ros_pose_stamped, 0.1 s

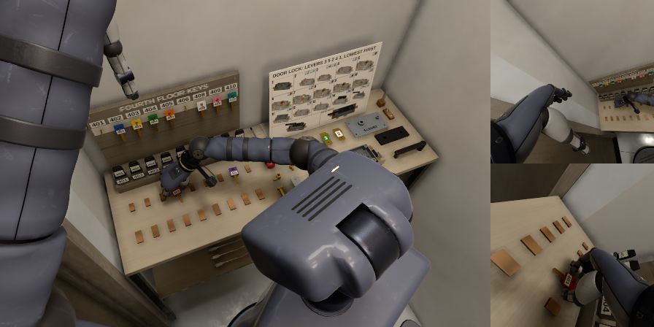R 604 -84 21, 17 -4 -98, 26 97 0, 24, tips 15 20 125, 15 73 126, 6 44 74, -10 41 66, -22 39 60. L 413 49 761, 0 0 -100, -100 0 0, 96, tips 15 12 123, 21 -106 124, 4 -106 125, -13 -107 122, -28 -104 102. Base. Camera 53 176 1061, 37 -40 -84, -73 -69 1
right_pose: {position: {x: 0.6043, y: -0.0842, z: 0.0208}, orientation: {x: 0.131, y: 0.987, z: -0.010, w: 0.088}}
right_gripper: {position: 0.0237}
right_thumb: {thumb_x: 0.0149, thumb_y: 0.0200, thumb_z: 0.1248}
right_index: {index_x: 0.0152, index_y: 0.0734, index_z: 0.1259}
right_middle: {middle_x: 0.0064, middle_y: 0.0440, middle_z: 0.0738}
right_ring: {ring_x: -0.0097, ring_y: 0.0405, ring_z: 0.0659}
right_little: {little_x: -0.0217, little_y: 0.0392, little_z: 0.0598}
left_pose: {position: {x: 0.4132, y: 0.0490, z: 0.7615}, orientation: {x: 0.707, y: -0.707, z: 0.000, w: 0.001}}
left_gripper: {position: 0.0960}
left_thumb: {thumb_x: 0.0150, thumb_y: 0.0120, thumb_z: 0.1231}
left_index: {index_x: 0.0211, index_y: -0.1057, index_z: 0.1242}
left_middle: {middle_x: 0.0040, middle_y: -0.1062, middle_z: 0.1253}
left_ring: {ring_x: -0.0125, ring_y: -0.1069, ring_z: 0.1215}
left_little: {little_x: -0.0281, little_y: -0.1044, little_z: 0.1022}
base: {forward: 0.0000, left: 0.0000, turn_left: 0.000}

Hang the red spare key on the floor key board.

right_pose: {position: {x: 0.6038, y: -0.0849, z: 0.0177}, orientation: {x: 0.132, y: 0.987, z: -0.010, w: 0.089}}
right_gripper: {position: 0.0242}
right_thumb: {thumb_x: 0.0151, thumb_y: 0.0198, thumb_z: 0.1248}
right_index: {index_x: 0.0151, index_y: 0.0740, index_z: 0.1258}
right_middle: {middle_x: 0.0063, middle_y: 0.0442, middle_z: 0.0736}
right_ring: {ring_x: -0.0098, ring_y: 0.0403, ring_z: 0.0654}
right_little: {little_x: -0.0215, little_y: 0.0392, little_z: 0.0599}
left_pose: {position: {x: 0.4124, y: 0.0484, z: 0.7617}, orientation: {x: 0.707, y: -0.707, z: 0.000, w: 0.000}}
base: {forward: 0.0001, left: -0.0001, turn_left: 0.000}
